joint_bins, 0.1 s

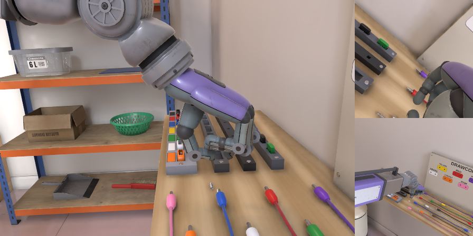R joints -6 75 101 7 -39 -11, 715 98 50, 0 0 -100, 97 22 0, 0, tips 17 35 103, 19 60 104, 6 36 86, -9 31 78, -18 32 70. Torso joints 697. Base. Camera 740 -242 212, -22 94 -28, 98 21 -5

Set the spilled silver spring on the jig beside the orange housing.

125 126 126 124 131 135 0 128 128 128 128 128 128 128 128 128 128 128 128 128 128 128 128 128 128 128
